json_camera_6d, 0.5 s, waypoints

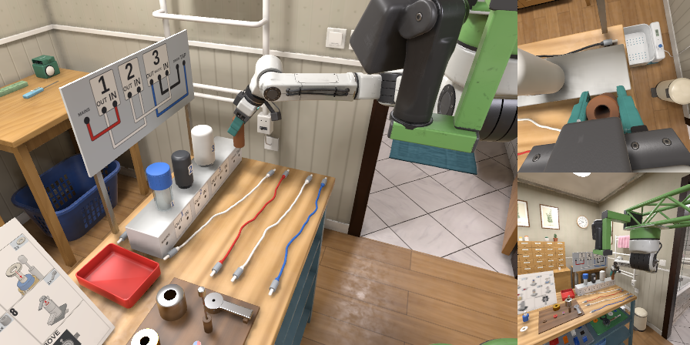R -72 -142 1152, -46 61 65, 36 -54 76, 39. Base. Camera 712, 0 -81 -58
{"arm": {"position": [-0.072, -0.142, 1.152], "rotation": [-0.813, -0.582, -0.028, 0.362, -0.542, 0.758], "gripper": 0.039}, "base": [0.000, 0.000, 0.000]}

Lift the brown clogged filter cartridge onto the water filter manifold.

{"arm": {"position": [-0.108, -0.153, 1.188], "rotation": [-0.811, -0.584, -0.030, 0.365, -0.545, 0.755], "gripper": 0.030}, "base": [0.000, 0.000, 0.000]}
